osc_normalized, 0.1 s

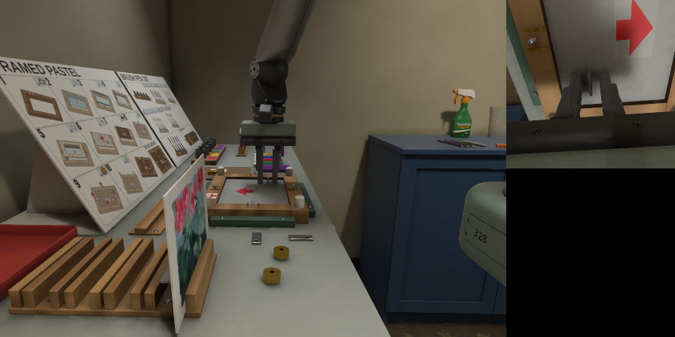R 376 -355 34, 0 0 -100, 100 0 0, 20. Base. Camera 392 326 219, 2 -97 -23, -100 -2 0

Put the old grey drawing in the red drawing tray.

[0.000, 0.001, -0.003, 0.001, 0.001, -0.014, 1.00, 0.000, 0.000, 0.000]
